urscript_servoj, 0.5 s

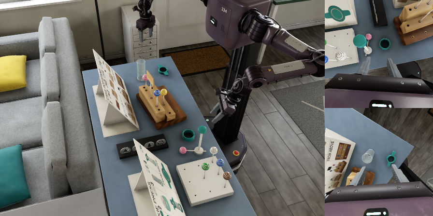R joints 128 63 -125 120 -82 14 32, 405 -288 273, 0 0 -100, -93 -36 0, 70. L joints 105 110 -116 131 -56 -8 78, 375 355 193, 42 -21 -88, -46 -89 -1, 46. Torso joints 866. Base. Camera 1082 1094 1257, -35 -61 -71, -87 49 2
servoj([2.2421, 1.0995, -2.1884, 2.1007, -1.4230, 0.2424, 0.5598]) # right
rq_move(93) # right
servoj([1.8375, 1.9281, -2.0326, 2.2815, -0.9766, -0.1354, 1.3641]) # left
rq_move(149) # left
set_torso([0.866])
set_base([0.000, 0.000, 0.0000])

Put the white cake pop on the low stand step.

servoj([2.2421, 1.1006, -2.1888, 2.1022, -1.4228, 0.2409, 0.5605]) # right
servoj([1.8138, 1.8535, -2.0352, 1.9432, -0.8995, -0.0290, 1.2737]) # left
rq_move(147) # left
set_base([0.000, 0.000, 0.0001])
